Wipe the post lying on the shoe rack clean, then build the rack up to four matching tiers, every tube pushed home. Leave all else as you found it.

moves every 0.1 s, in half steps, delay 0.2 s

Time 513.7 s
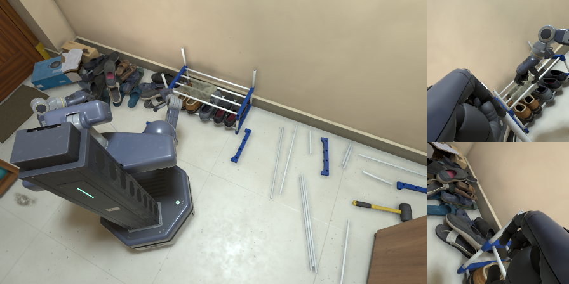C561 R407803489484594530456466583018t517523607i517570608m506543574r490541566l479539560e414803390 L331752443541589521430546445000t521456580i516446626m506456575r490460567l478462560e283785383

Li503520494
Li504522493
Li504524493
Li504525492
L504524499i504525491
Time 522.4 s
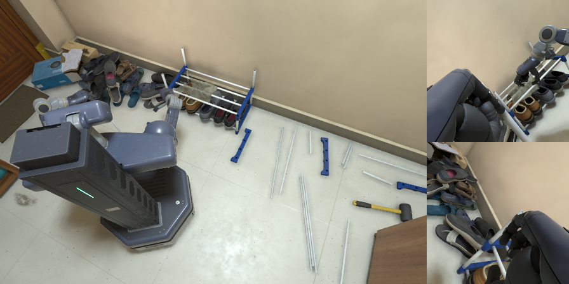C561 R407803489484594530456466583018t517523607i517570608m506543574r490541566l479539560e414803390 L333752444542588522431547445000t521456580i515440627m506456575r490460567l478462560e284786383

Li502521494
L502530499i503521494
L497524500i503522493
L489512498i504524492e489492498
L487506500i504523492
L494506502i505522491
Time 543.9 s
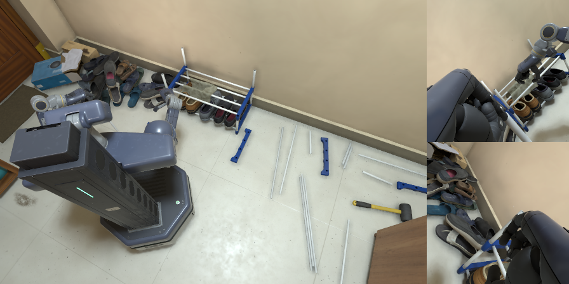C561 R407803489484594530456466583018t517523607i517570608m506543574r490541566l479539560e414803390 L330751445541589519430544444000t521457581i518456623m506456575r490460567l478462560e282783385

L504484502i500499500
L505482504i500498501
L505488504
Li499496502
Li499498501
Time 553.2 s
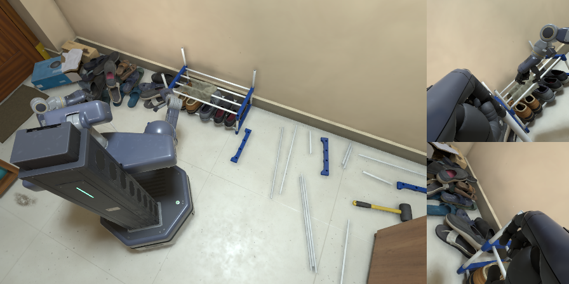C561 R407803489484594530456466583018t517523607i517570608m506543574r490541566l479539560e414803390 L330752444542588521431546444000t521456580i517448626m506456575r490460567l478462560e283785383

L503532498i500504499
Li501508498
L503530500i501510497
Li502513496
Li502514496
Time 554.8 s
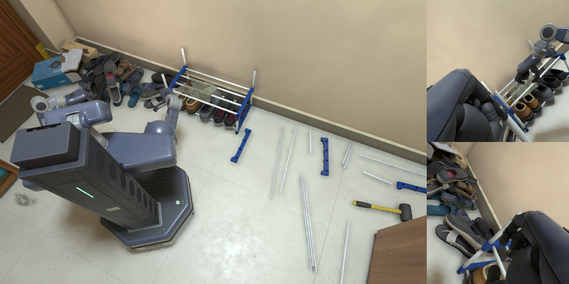C561 R407803489484594530456466583018t517523607i517570608m506543574r490541566l479539560e414803390 L331751445541589520430545444000t521457581i518456623m506456575r490460567l478462560e282784385

L502522499i500500499
L502526499i499499500
L502528499i499499500
L502530499i499498500
L502532499i499499500
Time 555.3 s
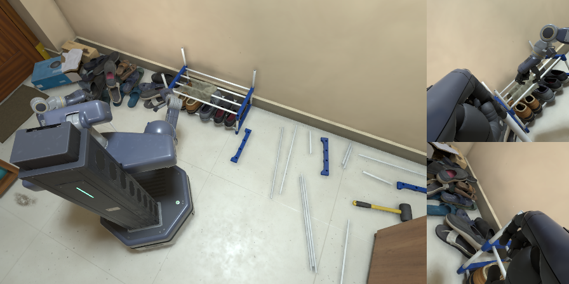C561 R407803489484594530456466583018t517523607i517570608m506543574r490541566l479539560e414802390 L330752444542588521431546444000t521456580i517451625m506456575r490460567l478462560e282784383

L502532499
hold
Li501507498
Li501509497
Li501510497
L503522500
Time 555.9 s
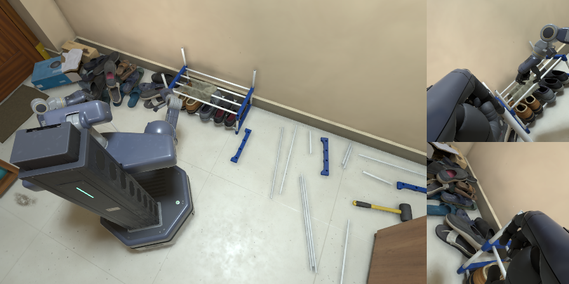C561 R407803489484594530456466583018t517523607i517570608m506543574r490541566l479539560e414802390 L330752444542588522431547445000t521456580i516443627m506456575r490460567l478462560e283785382

L502512499i501511497
L502504499i501509497
L503502500i501508497
L503502500i501507497
hold
L502506499i500500499
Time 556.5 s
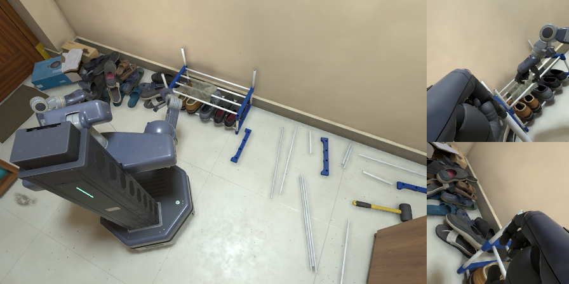C561 R407803489484594530456466583018t517523607i517570608m506543574r490541566l479539560e414803390 L330751444541589520430545444000t521456580i517453624m506456575r490460567l478462560e282783384

L500510497i499499500
L500514497i499498500
L500516497i499497501
L500520497i500499500
L500522497i499499500
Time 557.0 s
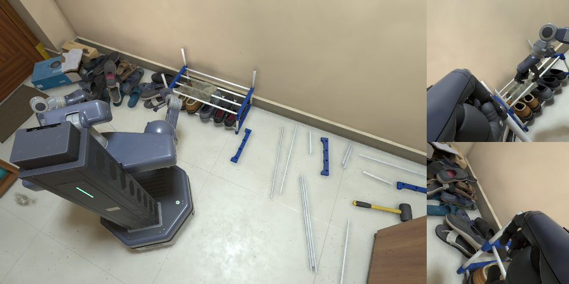C561 R407803489484594530456466583018t517523607i517570608m506543574r490541566l479539560e414802390 L330751444541589520430545444000t521457581i518454624m506456575r490460567l478462560e282783384

L502524499i500500499
L502526499
L502528499
L502530499
L502530499
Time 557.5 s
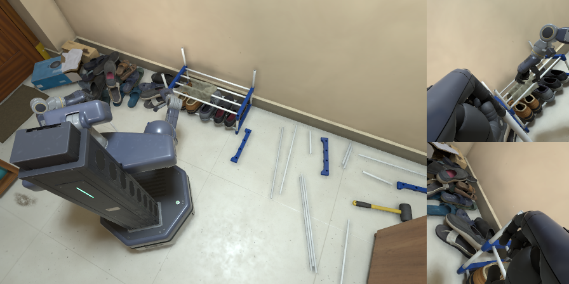C561 R407803489484594530456466583018t517523607i517570608m506543574r490541566l479539560e414802390 L330752444542588521431546444000t521456580i516447626m506456575r490460567l478462560e283785383

Li500505498
Li501509497
hold
Li501511497
L504524499i502511496
L507512500i502512496
L510504500i502513496
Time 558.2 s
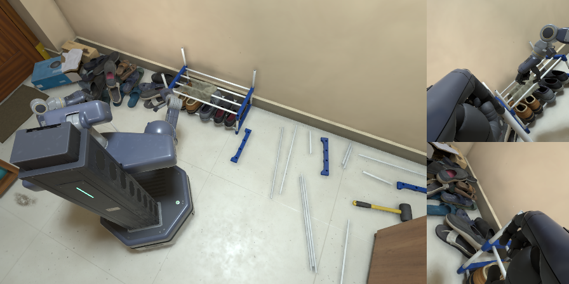C561 R407803489484594530456466583018t517523607i517570608m506543574r490541566l479539560e414802390 L330752444542588522431547445000t521456580i516443627m506456575r490460567l478462560e283785382

L508502501i501509497
L506504501
Li501504498
hold
L500510497i500500499
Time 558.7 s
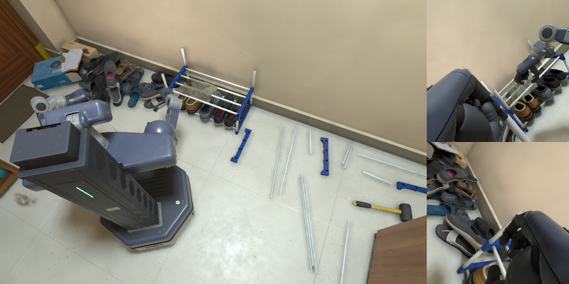C561 R407803489484594530456466583018t517523607i517570608m506543574r490541566l479539560e414803390 L331751444541589520430544444000t521457580i518456623m506456575r490460567l478462560e282783384

L499514496i499498500
L499518496i499497501
L502520496i499497501
L502524496i500499500
L502526499i500500499
L502526499
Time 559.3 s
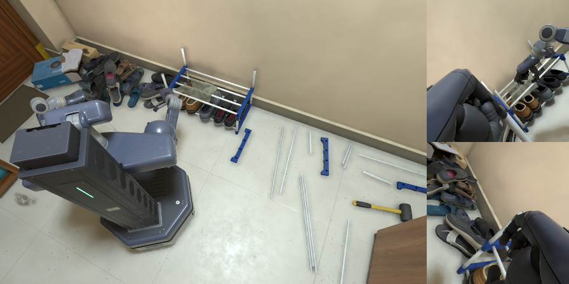C561 R407803489484594530456466583018t517523607i517570608m506543574r490541566l479539560e414802390 L331752444541589521430545444000t521456580i517451625m506456575r490460567l478462560e283784383

L502530499
L502532499
hold
hold
L502518506
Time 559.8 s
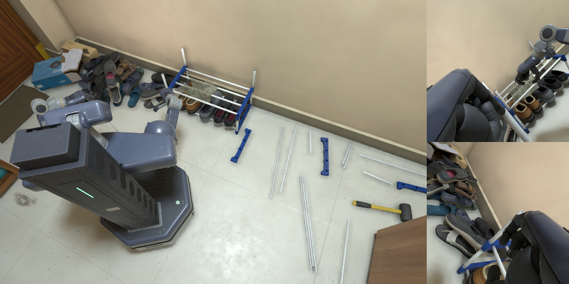C561 R407803489484594530456466583018t517523607i517570608m506543574r490541566l479539560e414802390 L330752443542588522431547444000t521456580i516444627m506456575r490460567l478462560e284785382

L500504513
L501500512i501509497
L504500505i501507497
Li500503498
Li500502499
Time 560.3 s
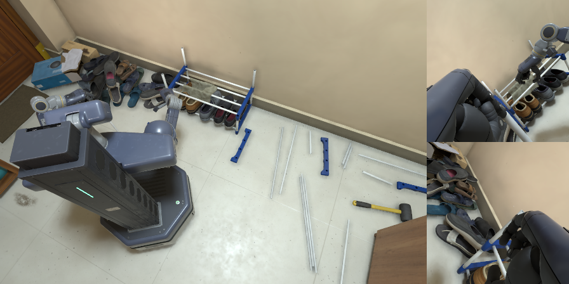C561 R407803489484594530456466583018t517523607i517570608m506543574r490541566l479539560e414803390 L330751446541589520430545444000t521456580i517452624m506456575r490460567l478462560e282783385

L500506497i500502499
L499510496i500501499
L499514496i500500499
L500518497i500499500
L500520497i499498500
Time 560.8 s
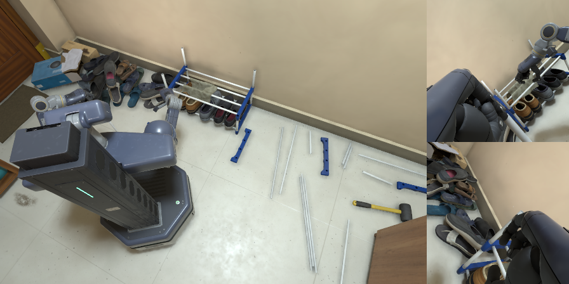C561 R407803489484594530456466583018t517523607i517570608m506543574r490541566l479539560e414802390 L330751445541589520430545444000t521457580i518455623m506456575r490460567l478462560e282783385

L500524497i499498500
L502526499i499497500
L502528499i499498500
L502528499
L502530499
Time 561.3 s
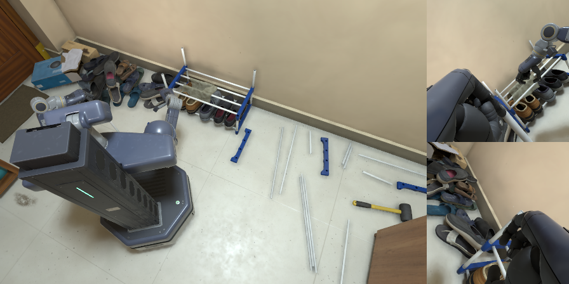C561 R407803489484594530456466583018t517523607i517570608m506543574r490541566l479539560e414802390 L330752445542588521431546444000t521456580i516447626m506456575r490460567l478462560e283784384

Li500503499
Li501507498
Li501508497
Li501510497
L504526499
L502516493i501511497
L502506489i501509497
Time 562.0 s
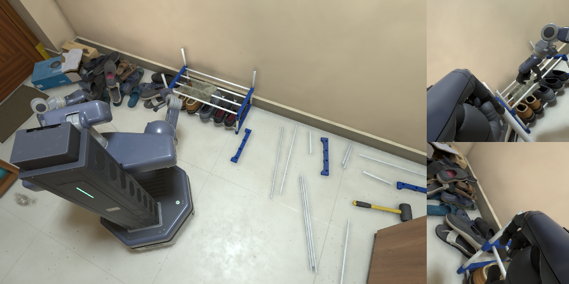C561 R407803489484594530456466583018t517523607i517570608m506543574r490541566l479539560e414802390 L330752445542588522431547445000t521456580i516444627m506456575r490460567l478462560e283785383

L502502493i501509497
L503502498i501509497
L503502500i500504498
Li500503498
L500510497e498502491
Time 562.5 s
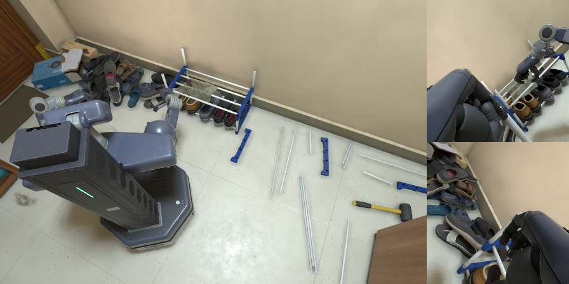C561 R407803489484594530456466583018t517523607i517570608m506543574r490541566l479539560e414803390 L330751444541589520430545444000t521456580i518455624m506456575r490460567l478462560e282784384

L499514496i500500499
L500516497i500499500
L500520497i499498500
L500522497i499498500
L500524497i500500499
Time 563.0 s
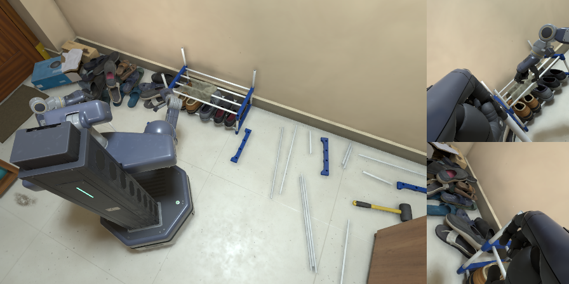C561 R407803489484594530456466583018t517523607i517570608m506543574r490541566l479539560e414802390 L330751443541589520430545444000t521457581i518454624m506456575r490460567l478462560e282784383

L502528499i500500499
L502530499i500501499
L502532499
L503532500
L503532500
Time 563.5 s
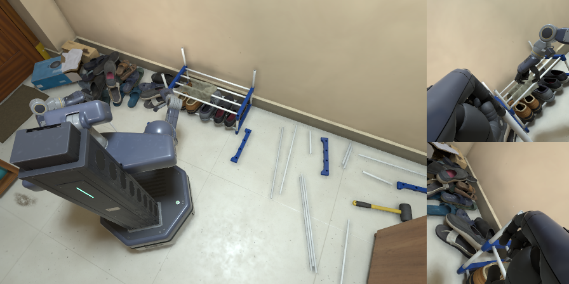C561 R407803489484594530456466583018t517523607i517570608m506543574r490541566l479539560e414802390 L329752443542588521431546444000t521456580i516446626m506456575r490460567l478462560e283785382

Li501506498
Li501510497
hold
L503528500i502512496
L508518504i502513496
L513506508
L512504506i502510496
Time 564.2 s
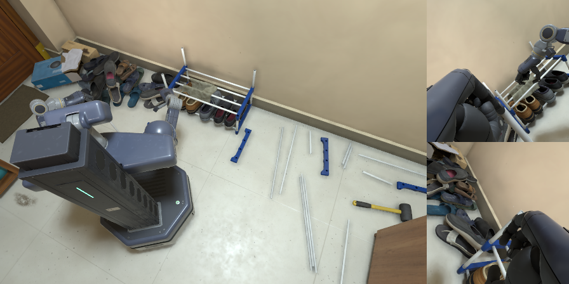C561 R407803489484594530456466583018t517523607i517570608m506543574r490541566l479539560e414803390 L329752443542588522431547445000t521456580i516444627m506456575r490460567l478462560e283785381

L507504502
L503504500i501504498
Li500500499
L500508497i499499500
L502514496i499498500
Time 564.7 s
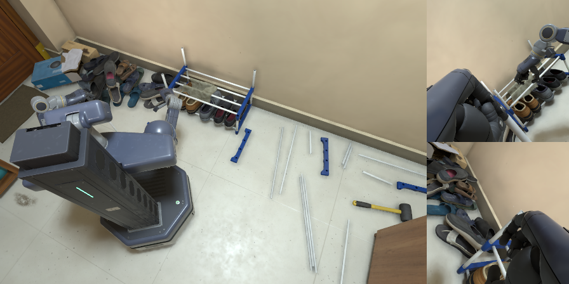C561 R407803489484594530456466583018t517523607i517570608m506543574r490541566l479539560e414803390 L331751445541589520430544444000t521457581i518456623m506456575r490460567l478462560e282783384

L502516496i499497500
L500520497i499497500
L500522497i500499500
L500524497i499499500
L500526497
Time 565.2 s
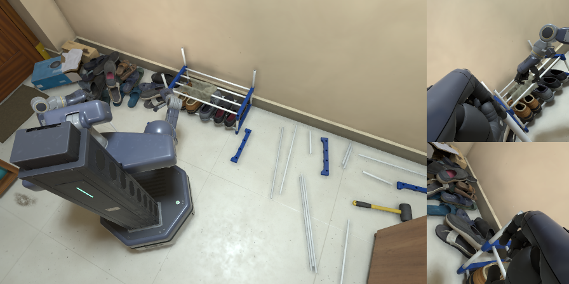C561 R407803489484594530456466583018t517523607i517570608m506543574r490541566l479539560e414802390 L331752444541589521431545444000t521456580i517452624m506456575r490460567l478462560e282784384

L503528498i500501499
L504530499
L503532500
Li500505498
L503530498
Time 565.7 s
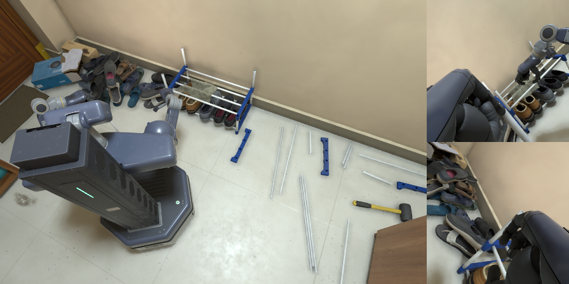C561 R407803489484594530456466583018t517523607i517570608m506543574r490541566l479539560e414802390 L331752444542588522431546444000t521456580i516445626m506456575r490460567l478462560e283785383

L503530498i501509497
Li501510497
Li502511496
L500524500i502512496
L498518501i502513496
L500516503
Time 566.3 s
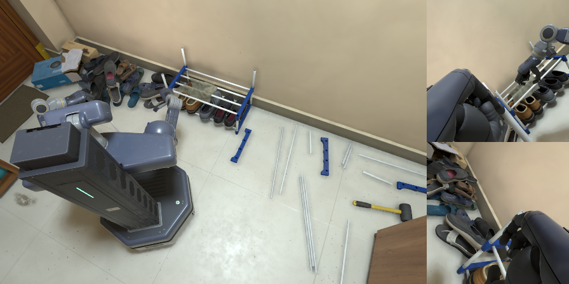C561 R407803489484594530456466583018t517523607i517570608m506543574r490541566l479539560e414803390 L330752444542588522431547445000t521456580i516443627m506456575r490460567l478462560e283786382

L503514500i501509496
L503514500i501506497
L503516500
L502520499i501504498
L502526496i500503498
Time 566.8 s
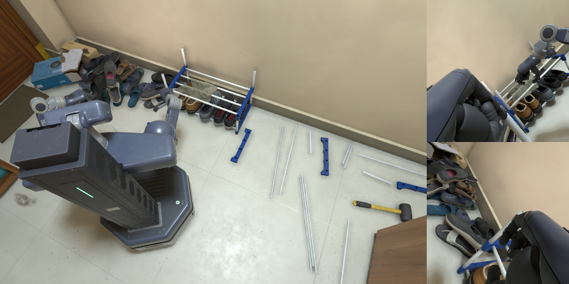C561 R407803489484594530456466583018t517523607i517570608m506543574r490541566l479539560e414803390 L330751444541589521431545444000t521456580i517454624m506456575r490460567l478462560e282784384

L501530494i500503498
L499536496i500502499
L500538497i500502499
L500540497i500502499
L500542497
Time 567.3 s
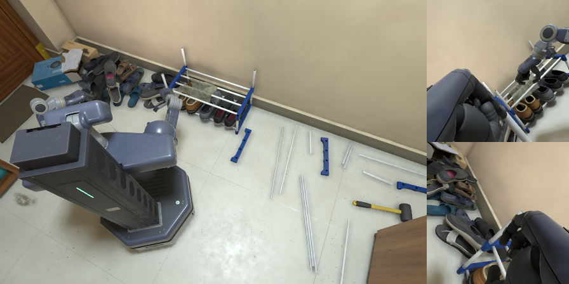C561 R407803489484594530456466583018t517523607i517570608m506543574r490541566l479539560e414802390 L330752444542588522431546444000t521456580i517451625m506456575r490460567l478462560e283785382

L502542499
Li501508497
hold
Li502511497
Li502513496
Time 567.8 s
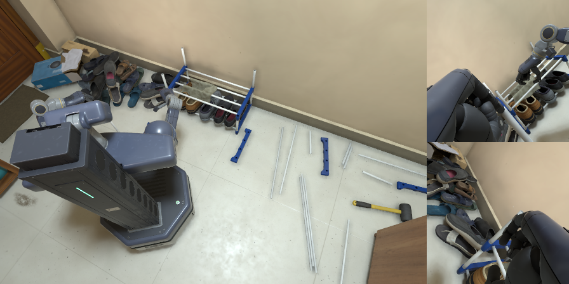C561 R407803489484594530456466583018t517523607i517570608m506543574r490541566l479539560e414802390 L329753443543588523432548445000t521456580i515441627m506456575r490460567l478462560e284786381

Li502515496
L504538499i502516495
Li503517495
L506538501i503518495
L505538504i503519494
Li503519494
L501538502i503520493
L500540500i503520493
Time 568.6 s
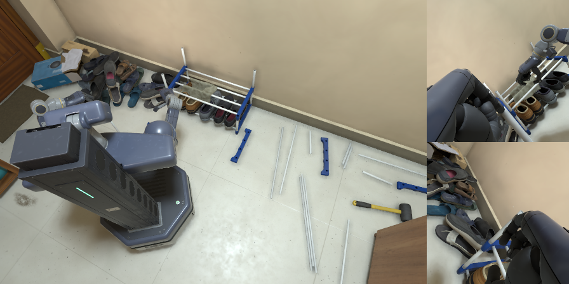C561 R407803489484594530456466583018t517523607i517570608m506543574r490541566l479539560e414802390 L330753444543587523432548445000t521456580i516442627m506456575r490460567l478462560e284786381

L500540497i504521492
L499540496
L501540494i504523492
Li505526490
L506538498i505528489
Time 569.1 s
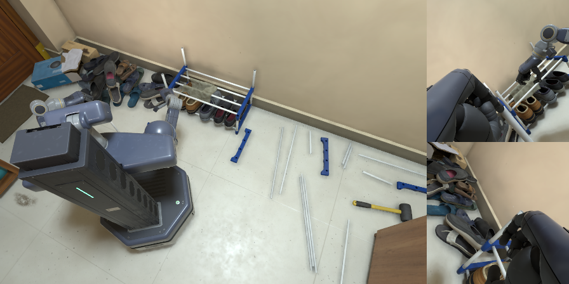C561 R407803489484594530456466583018t517523607i517570608m506543574r490541566l479539560e414803390 L329753443543587523432548445000t521456580i515439628m506456575r490460567l478462560e284786381

L507538500i506530489
L508538501i506532488
L507538502i506533487
L507538502i506534486
L504540502i507534486
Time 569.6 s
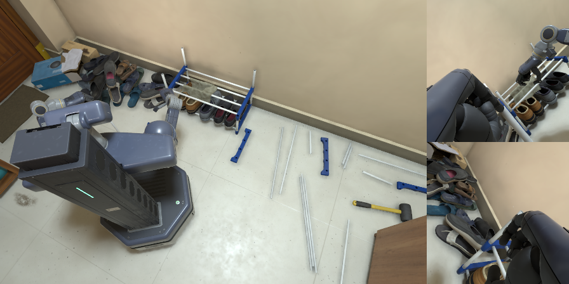C561 R407803489484594530456466583018t517523607i517570608m506543574r490541566l479539560e414802390 L330753443543587523432549445000t521456580i515440628m506456575r490460567l478462560e284787381

L500540500i507533485
Li507533484
Li507532483
Li507532482
hold
